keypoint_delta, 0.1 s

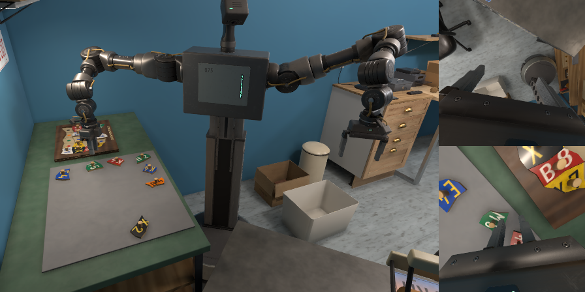R -560 651 1156, 0 100 0, 4 0 100, 30. L 510 461 856, 0 100 0, -99 0 16, 110. Base. Camera 718, 2 46 89, 100 -4 0

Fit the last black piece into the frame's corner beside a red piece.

R542500445507500500494500499 L500500500 B500500500
